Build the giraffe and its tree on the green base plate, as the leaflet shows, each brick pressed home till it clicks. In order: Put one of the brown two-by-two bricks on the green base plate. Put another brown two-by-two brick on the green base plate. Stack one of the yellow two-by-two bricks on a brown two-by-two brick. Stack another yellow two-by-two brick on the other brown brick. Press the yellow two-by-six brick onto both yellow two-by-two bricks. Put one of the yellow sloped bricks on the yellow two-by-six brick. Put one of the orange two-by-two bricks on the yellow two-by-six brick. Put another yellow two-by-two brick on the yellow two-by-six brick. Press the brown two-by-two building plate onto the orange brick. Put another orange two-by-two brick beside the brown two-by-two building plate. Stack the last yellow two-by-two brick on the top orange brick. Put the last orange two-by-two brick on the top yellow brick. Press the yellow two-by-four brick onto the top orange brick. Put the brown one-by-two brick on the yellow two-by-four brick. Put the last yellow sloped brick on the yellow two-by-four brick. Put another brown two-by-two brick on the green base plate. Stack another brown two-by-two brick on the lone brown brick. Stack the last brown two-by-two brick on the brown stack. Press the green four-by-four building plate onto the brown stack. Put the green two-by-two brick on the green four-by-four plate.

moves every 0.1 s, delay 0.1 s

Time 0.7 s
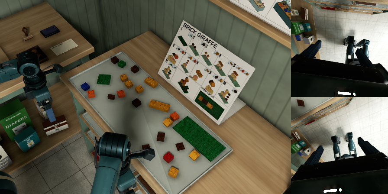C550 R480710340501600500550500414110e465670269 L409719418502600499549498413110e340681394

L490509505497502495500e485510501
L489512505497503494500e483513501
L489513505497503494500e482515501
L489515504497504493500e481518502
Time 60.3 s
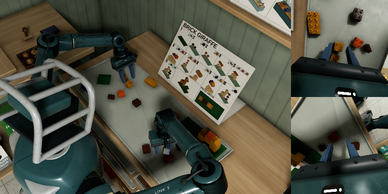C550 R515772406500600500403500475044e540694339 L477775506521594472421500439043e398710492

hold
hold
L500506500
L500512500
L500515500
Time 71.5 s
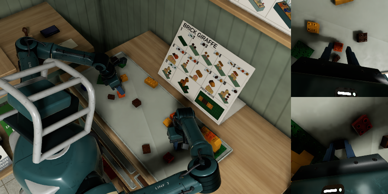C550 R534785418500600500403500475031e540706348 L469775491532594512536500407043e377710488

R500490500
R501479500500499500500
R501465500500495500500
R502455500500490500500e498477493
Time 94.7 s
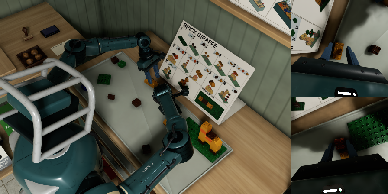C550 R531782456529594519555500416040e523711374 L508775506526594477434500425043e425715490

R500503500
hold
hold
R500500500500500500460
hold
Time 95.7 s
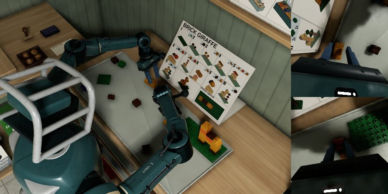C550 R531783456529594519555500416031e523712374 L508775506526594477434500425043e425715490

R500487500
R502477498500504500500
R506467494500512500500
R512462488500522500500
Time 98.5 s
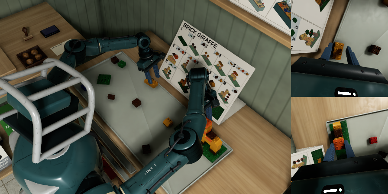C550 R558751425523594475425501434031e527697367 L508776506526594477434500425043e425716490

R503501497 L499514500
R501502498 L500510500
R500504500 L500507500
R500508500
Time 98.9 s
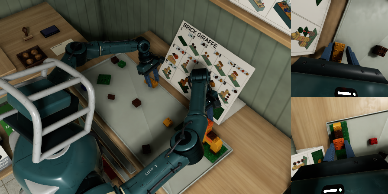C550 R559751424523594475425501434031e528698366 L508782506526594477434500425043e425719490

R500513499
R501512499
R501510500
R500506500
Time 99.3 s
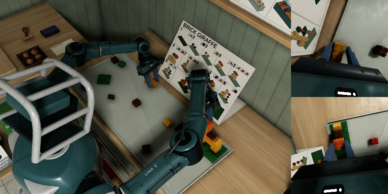C550 R559752424524594475425501434031e528698366 L507782506526594477434500425043e425719490

R499502501
R499501501
hold
L500500500
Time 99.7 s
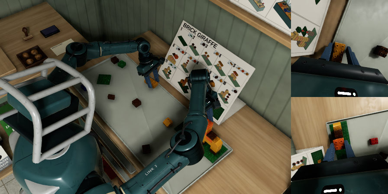C550 R559752424523594475425501434031e528698366 L508782506526594477434500425043e425719490

hold
R500501500500500501513 L500501500500500500460
L500501500500500500460
L500500500500500500462
hold
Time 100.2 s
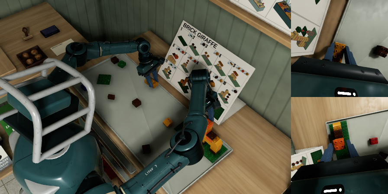C550 R559753424523594475425500434044e528698366 L508782506526594477434500425031e425719490

R499498501 L500498500
R498491502 L501491499
R496483504500499500500 L503482496
R492479504500496500500 L510475485
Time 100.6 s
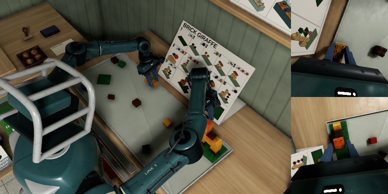C550 R558749425523594475426500433044e527696367 L508778505526594477434500425030e425717490

R488481503501492501500 L518473473
R483491497502485503500 L523475463500501500500e513484496
R478502490504479505500e517488469 L526478459500502500500e517484494
R475513485504471506500 L527480458500502500500e520487492
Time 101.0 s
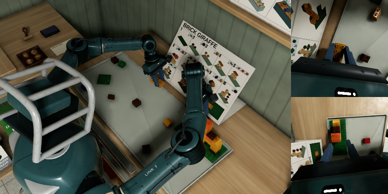C550 R552744425524595481438500422044e528693363 L516769493526594477433500425030e428713489

R474521482504465508496 L527480457500502500500
R474524482503462510500 L527480458500502500500
R475524482502461510500 L527480458500503500500
R475524481500461510500 L526480458499503500500
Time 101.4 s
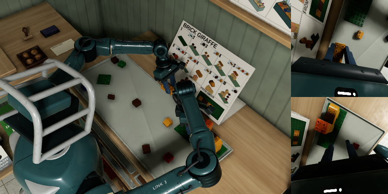C550 R541753418518598497486500401040e537693347 L528760475524594477431500428030e438708485

R474524480499461510500 L527480458499502499500e526488483
R475525480498465509500 L527481459500502499500e528487480
R476524481497469507500 L526480458500503500500e530488476
R480522484497476506500 L526480458500502500500
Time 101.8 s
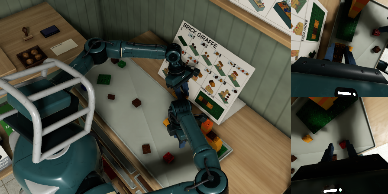C550 R528765408504600502546500411040e543702335 L541750454523594475428500431030e453702474

R486519488498485504500 L527480458500502499500
R492515493499493502500 L527480459500502499500
R497510497 L526482460500502500500
L523487463
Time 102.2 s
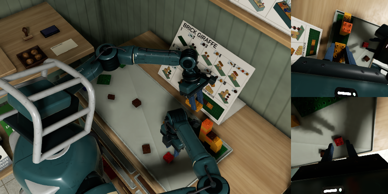C550 R524772405500600500559500419040e544706333 L552741435523594474426500433030e466699460

R500501500 L520495468e520496468
L514506478
L508514487500501499500
L504516495
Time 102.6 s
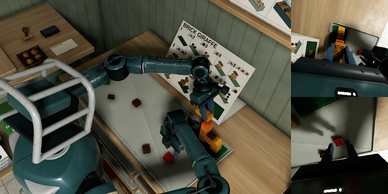C550 R524772405500600500558500419040e544706333 L558743425523594474425500434030e472700450

L501512499500500500500
L500506500
hold
hold
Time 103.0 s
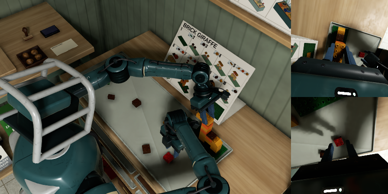C550 R524772405500600500558500419040e544706333 L559746425523594474425500434030e472701450

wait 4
L500500498
L501501496
L501502497
L501504499
L501508499
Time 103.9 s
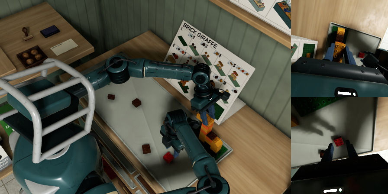C550 R524772405500600500558500419040e544706333 L559746424523594474425500434030e473702450

L501512499
L501512499
hold
L500506500
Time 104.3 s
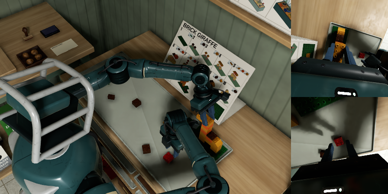C550 R524772405500600500558500419040e544706334 L559747424523594474425500434030e473702450

L500501500
hold
L500500500
hold
hold
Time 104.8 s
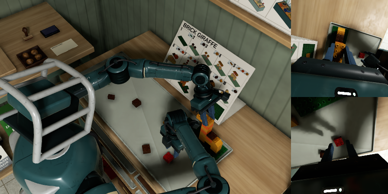C550 R524772405500600500558500419040e544706333 L559747424523594474425500434030e473702450

L500500500500500500513
hold
hold
hold
L499496502
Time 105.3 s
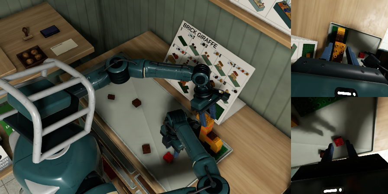C550 R524772405500600500558500419040e544706333 L559747424523594474425500434043e473702450

L497487504
L492476508500501500500
L487468512500503500500e490481510
L479470516500505500500
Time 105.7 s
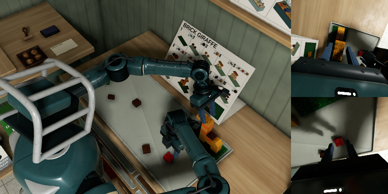C550 R524772405500600500558500419040e544706333 L557740426523594474424500435043e470697453

L470480521500507501500
L463495524500509501500
L459509525500510500500e467503540
L456517525500511500500e463507539
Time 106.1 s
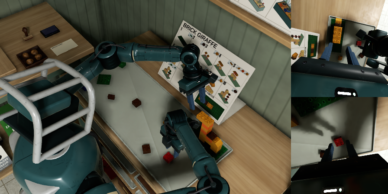C550 R524772405500600500558500419040e544706333 L545733434520594472419500442043e462695464

L455519525499512501500e462511535
L456520524499513501500e463513530
L456520524500513501500
L456520524500513501500
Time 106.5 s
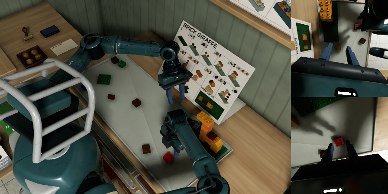C550 R524772405500600500558500419040e544706333 L524742447514594469409501459043e441700482

L456519525500514500500
L456520525500514500500e461512517
L456519525500513501500e464509513
L456519524500513501500e462511511
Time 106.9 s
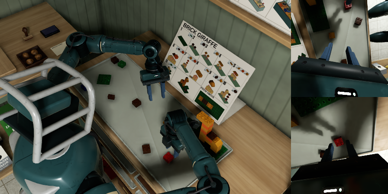C550 R524772405500600500558500419040e544706333 L504750458508594467402501479043e424706490

L456519524500513501500e464510508
L456519525500513501500
L456519526500512500500
L456519525500512500500
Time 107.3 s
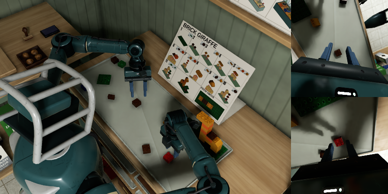C550 R524772405500600500558500419040e544706333 L487758467502594466400500496043e412709492

L456519525500511501500
L458519524500510501500e467505498
L461518523500509500500e470504497
L466517520501507500500e474504496
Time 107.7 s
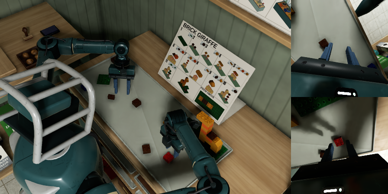C550 R524772405500600500558500419040e544705333 L466767479495594466401500514043e393714492

L474516515501505501500e481503496
L483514510500503501500
L492511505
L497508502
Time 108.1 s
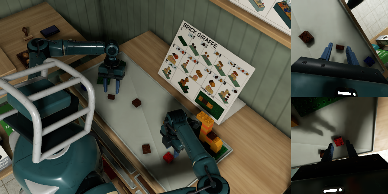C550 R524772405500600500558500419040e544705333 L457773485493594466402500521043e387715491

hold
hold
hold
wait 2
L500506500
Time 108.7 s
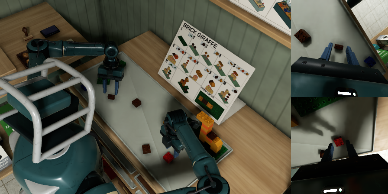C550 R524772405500600500558500419040e544706333 L456775485493594466402500520043e387715491

L500512500
L500515500
L500514500
L500511499
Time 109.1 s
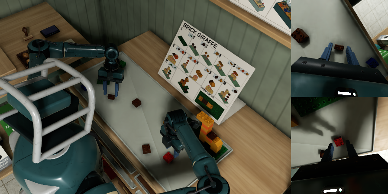C550 R524772405500600500558500419040e544706333 L456779485493594466402500521043e387716491

L500507499
L500503500
hold
hold
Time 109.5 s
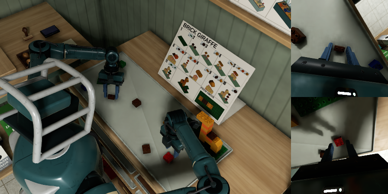C550 R524772405500600500558500419040e544706333 L456783485493594466402500520043e388717491

L500500500500500500460
L500500500500500500460
L500500500500500500460
L500500500500500500467
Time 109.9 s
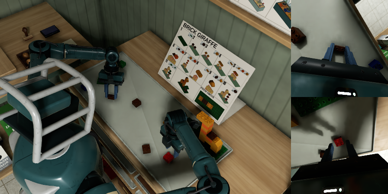C550 R524772405500600500558500419040e544706333 L456783485493594466402500520031e388717491

hold
hold
L501498500
L502490499
L505482497
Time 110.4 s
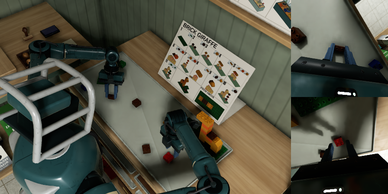C550 R524772405500600500558500419040e544706333 L456782485493594466402500520030e388717491

L516477490500498500500
L528475483500495500500
Re500501500 L537476478500493500500e527492504
L542480475500491500500e533492504
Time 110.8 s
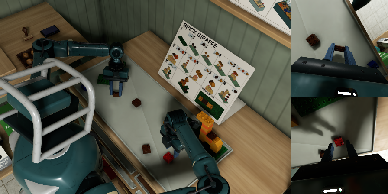C550 R524772405500600500558500419040e544705333 L465772480494594466401500516030e392715492

L544482474500489500500e535493502
L544482473499489499500e536492500
L544482473500488499500
L544482474500487500500
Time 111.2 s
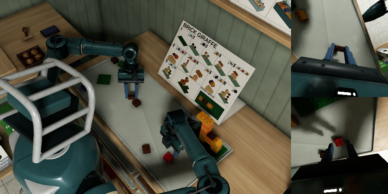C550 R524772405500600500558500419040e544706333 L487762467501594466400500497030e411711492

L544481474500487500500
L544482474500487499500
L544482474500487499500e536487489
L544482475500486500500
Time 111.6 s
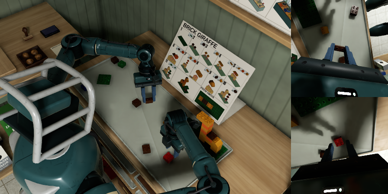C550 R524772405500600500558500419040e544706333 L506754455507594467403500478030e428707489

L544481474500486500500
L543482474500487499500
L544482474500487499500
L544482475500487499500e537486474
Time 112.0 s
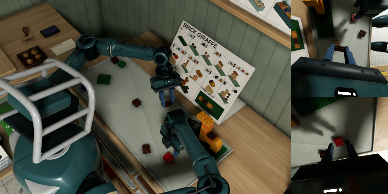C550 R524772405500600500558500419040e544706333 L525746444514594469409499458030e445702480

L544482474500487499500e537484470
L543482475500488499500
L544482475500489499500
L543484476501490500500
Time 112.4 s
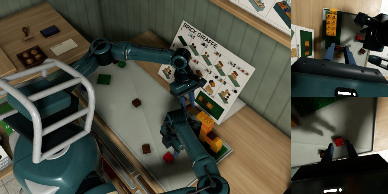C550 R524772405500600500558500419040e544706333 L544738432519594471418499442030e461697465

L539488477501492500500
L533495480500494499500
L523507487500496499500
L514516493
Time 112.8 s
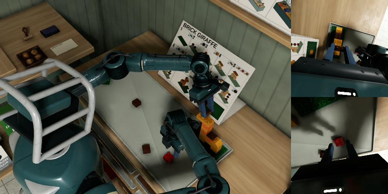C550 R524772405500600500558500419040e544706333 L557735424522594473424499435030e471697450

L507516498
L502512500
hold
L500502500500499500500
